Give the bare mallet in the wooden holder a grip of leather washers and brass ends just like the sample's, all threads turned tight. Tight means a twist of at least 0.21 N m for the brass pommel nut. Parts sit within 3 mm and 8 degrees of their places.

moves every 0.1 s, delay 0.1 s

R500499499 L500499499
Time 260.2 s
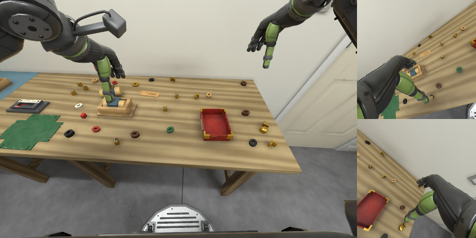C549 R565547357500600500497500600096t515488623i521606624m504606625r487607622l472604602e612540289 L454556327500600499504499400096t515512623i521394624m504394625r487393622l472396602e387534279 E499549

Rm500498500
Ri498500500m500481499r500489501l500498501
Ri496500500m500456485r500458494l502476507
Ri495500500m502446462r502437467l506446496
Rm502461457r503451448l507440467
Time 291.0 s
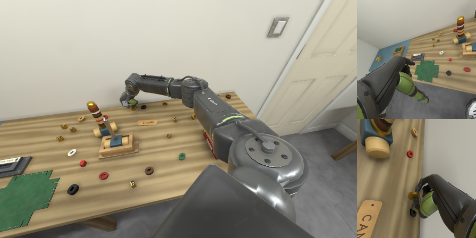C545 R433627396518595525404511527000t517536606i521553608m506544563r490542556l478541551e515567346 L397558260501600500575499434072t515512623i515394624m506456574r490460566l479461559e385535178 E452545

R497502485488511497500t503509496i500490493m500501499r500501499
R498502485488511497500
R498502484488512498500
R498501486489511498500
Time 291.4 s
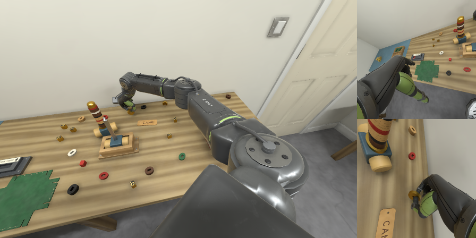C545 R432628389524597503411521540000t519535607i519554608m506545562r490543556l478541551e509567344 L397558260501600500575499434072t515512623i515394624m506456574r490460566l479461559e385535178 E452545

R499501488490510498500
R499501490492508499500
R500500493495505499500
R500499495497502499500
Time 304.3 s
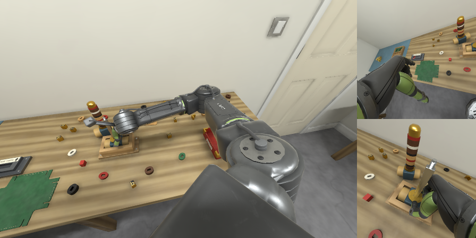C545 R431621335463592484471505595020t517522607i517570608m506545563r490543556l478542551e527574346 L397557260501600500575499434072t515512623i515394624m506456574r490460566l479461559e385535179 E452545

Rt500498500i500502500
Rt499495501i500504500
Rt498493501i499508500m500499503r500499502l500499501
Rt499496500m500500506r500498506l501497503
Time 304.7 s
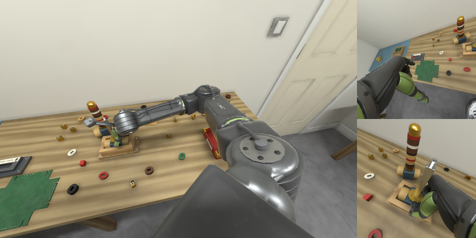C545 R431621335463592484471505595023t517520607i517572608m506545563r490543556l478542551e527574346 L397557260501600500575499434072t515512623i515394624m506456574r490460566l479461559e385535179 E452545

Ri500503499m500500506r500498506l500499504
Ri500500499m500500506r500498504l500499503
Rm500499505r500499503l501499505
Rm500499504l501499504
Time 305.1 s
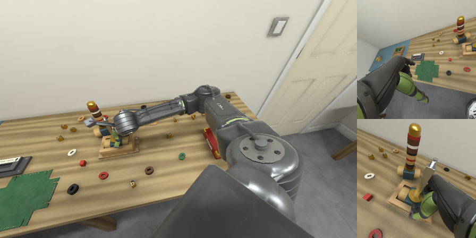C545 R431621335463592484471505595030t516516607i516578607m506544570r490540562l478540555e527574346 L397557261501600500575499434072t515512623i515394624m506456574r490460566l479461559e385535179 E452545

Rr500500502l501500504
Rr500500502
Rl500500501
R505498501i500499500r500501501
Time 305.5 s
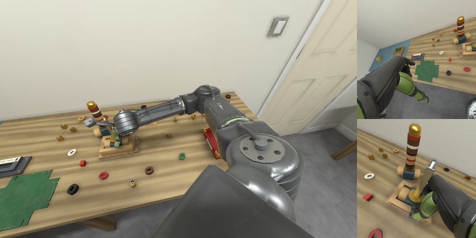C545 R431621335463592484471505595029t516516607i516577607m506543574r490540565l479539560e527574346 L397557261501600500575499434072t515512623i515394624m506456574r490460566l479461559e385535179 E452545

R512497503t500504500i501495499m500500499r500501499l500500499
R521495507500501500500t500501500i500499500m500501500r500500501l501500500
R530493512500502500500t500501499i500500501m500500501r500500501
R537491517500504500500m500500501
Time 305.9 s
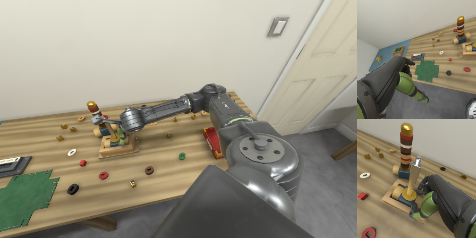C545 R437620337463592485472505596026t516518607i516575607m506544574r490540566l479539559e532574347 L397557260501600500575499434072t515512623i515394624m506456574r490460566l479461559e385535179 E452545

R541491522500506500500e541486499
R544493525500508500500e543485496
R545494527500509500500e544485493
R545495528501510500500e543484491
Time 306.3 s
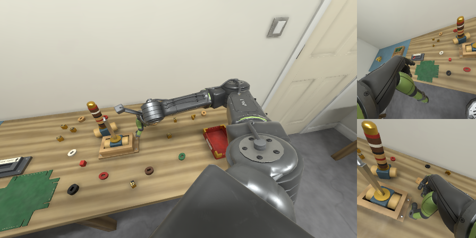C545 R455617348462592489482504598026t516518606i516576608m506543574r490540566l479539560e550568347 L397558261501600500575499434072t515512623i515394624m506456574r490460566l479461559e385535179 E452545

R545497528501510500500
R545497528500510500500
R545497528500510500500
R545498529501510499500
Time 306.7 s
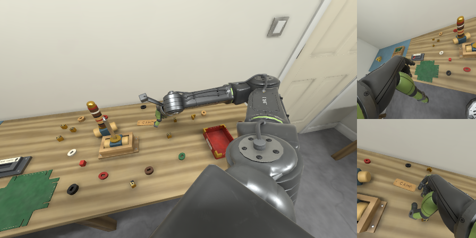C545 R475615361460592495497504600026t516518606i516576608m506543574r490540566l479539560e568561342 L397557261501600500575499434072t515512623i515394624m506456574r490460566l479461559e385535179 E452545

R545499529501510499500
R545499529500510500500
R544499528500510500500
R544499528501510500500
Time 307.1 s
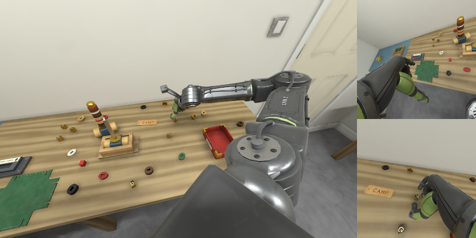C545 R494615375460592502512503599026t516518606i516576608m506543574r490540566l479539560e582555334 L397557261501600500575499434072t515512623i515394624m506456574r490460566l479461559e385535179 E452545

R544500528501509500500
R544500529501509499500
R544500529501510499500
R544500529501510500500
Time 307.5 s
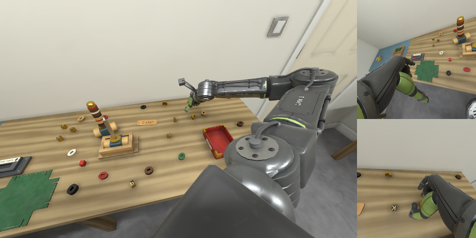C545 R513616388461592508526502597026t516518606i516576608m506543574r490540566l479539560e590550327 L397557261501600500575499434072t515512623i515394624m506456574r490460566l479461559e385535179 E452545

R544501529501510500500
R544502528500510499500
R544502528500510499500e504500496
R543502529501510500500
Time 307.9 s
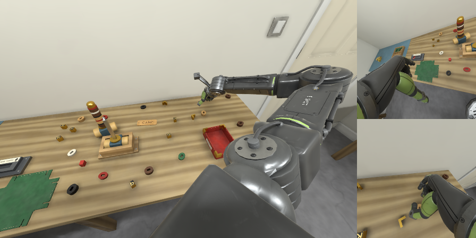C545 R533617402464592514540502592026t516518606i516576608m506543574r490540566l479539560e593547323 L397557261501600500575499434072t515512623i515394624m506456574r490460566l479461559e384535179 E452545

R543502529501510500500
R544503528501510499500
R543503529501510499500
R542505529501510499500
